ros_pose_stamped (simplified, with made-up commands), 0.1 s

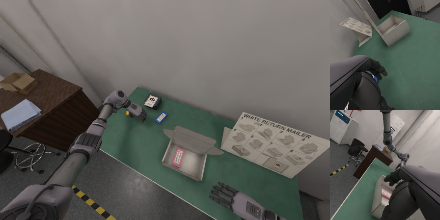R 291 -220 1023, 3 34 -94, 8 94 34, 96, tips 15 -12 123, 26 106 124, 5 106 125, -16 106 122, -39 101 104. L 520 399 943, 0 0 -100, -14 99 0, 76, tips 15 -1 124, 25 -92 125, 5 -92 126, -15 -92 122, -37 -91 108. Base. Camera 225 32 1649, 52 25 -81, 44 -90 0
right_pose: {position: {x: 0.2913, y: -0.2205, z: 1.0232}, orientation: {x: 0.043, y: 0.984, z: 0.173, w: 0.006}}
right_gripper: {position: 0.0960}
right_thumb: {thumb_x: 0.0148, thumb_y: -0.0122, thumb_z: 0.1229}
right_index: {index_x: 0.0260, index_y: 0.1058, index_z: 0.1243}
right_middle: {middle_x: 0.0050, middle_y: 0.1062, middle_z: 0.1253}
right_ring: {ring_x: -0.0161, ring_y: 0.1063, ring_z: 0.1218}
right_little: {little_x: -0.0395, little_y: 0.1009, little_z: 0.1038}
left_pose: {position: {x: 0.5200, y: 0.3994, z: 0.9426}, orientation: {x: 0.068, y: -0.998, z: -0.002, w: 0.000}}
left_gripper: {position: 0.0760}
left_thumb: {thumb_x: 0.0147, thumb_y: -0.0010, thumb_z: 0.1243}
left_index: {index_x: 0.0246, index_y: -0.0920, index_z: 0.1253}
left_middle: {middle_x: 0.0050, middle_y: -0.0919, middle_z: 0.1255}
left_ring: {ring_x: -0.0148, ring_y: -0.0921, ring_z: 0.1218}
left_little: {little_x: -0.0374, little_y: -0.0914, little_z: 0.1082}
base: {forward: 0.0000, left: 0.0000, turn_left: 0.000}

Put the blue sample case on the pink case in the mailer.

right_pose: {position: {x: 0.2913, y: -0.2205, z: 1.0233}, orientation: {x: 0.043, y: 0.984, z: 0.173, w: 0.006}}
right_gripper: {position: 0.0955}
right_thumb: {thumb_x: 0.0149, thumb_y: -0.0119, thumb_z: 0.1231}
right_index: {index_x: 0.0255, index_y: 0.1053, index_z: 0.1241}
right_middle: {middle_x: 0.0050, middle_y: 0.1064, middle_z: 0.1253}
right_ring: {ring_x: -0.0165, ring_y: 0.1063, ring_z: 0.1218}
right_little: {little_x: -0.0397, little_y: 0.1018, little_z: 0.1036}
left_pose: {position: {x: 0.5200, y: 0.3993, z: 0.9426}, orientation: {x: 0.068, y: -0.998, z: -0.002, w: 0.000}}
left_gripper: {position: 0.0762}
left_thumb: {thumb_x: 0.0149, thumb_y: -0.0008, thumb_z: 0.1243}
left_index: {index_x: 0.0243, index_y: -0.0922, index_z: 0.1253}
left_middle: {middle_x: 0.0050, middle_y: -0.0921, middle_z: 0.1255}
left_ring: {ring_x: -0.0145, ring_y: -0.0921, ring_z: 0.1217}
left_little: {little_x: -0.0378, little_y: -0.0915, little_z: 0.1083}
base: {forward: 0.0001, left: 0.0040, turn_left: -0.017}
